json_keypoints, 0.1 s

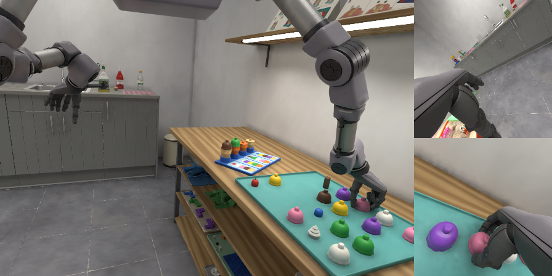R -27 -690 803, 0 0 -100, -17 -98 0, 42, tips 14 16 125, 23 74 126, 5 73 125, -11 40 66, -27 38 59. L 312 333 1008, 9 21 -97, -76 -61 -21, 96, tips 15 12 123, 26 -105 124, 5 -106 125, -16 -106 122, -40 -102 103. Base. Camera -678 14 1211, 94 -20 -27, -19 -98 8
{"right": {"points": [-27.2, -690.3, 923.1, -21.4, -659.7, 803.1, -32.2, -720.8, 803.1], "thumb": [14.5, 16.0, 124.8], "index": [22.9, 73.6, 125.7], "middle": [5.0, 72.5, 125.4], "ring": [-11.3, 40.0, 65.7], "little": [-27.1, 37.8, 59.2]}, "left": {"points": [301.1, 307.4, 1124.6, 267.7, 297.5, 995.9, 356.1, 368.8, 1019.9], "thumb": [15.0, 12.0, 123.1], "index": [25.9, -105.4, 124.4], "middle": [5.0, -106.2, 125.3], "ring": [-16.1, -106.3, 121.7], "little": [-39.7, -102.0, 103.2]}, "base": [0.0, 0.0, 0.000]}

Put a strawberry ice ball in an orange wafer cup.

{"right": {"points": [-27.0, -690.1, 922.6, -22.5, -666.8, 802.7, -30.8, -713.2, 802.6], "thumb": [15.6, 21.4, 123.9], "index": [22.9, 70.0, 124.8], "middle": [5.0, 69.6, 124.7], "ring": [-11.3, 40.0, 63.2], "little": [-27.1, 37.8, 57.3]}, "left": {"points": [301.1, 307.5, 1124.7, 267.8, 297.7, 996.1, 356.1, 369.0, 1020.0]}, "base": [0.1, 0.1, 0.000]}
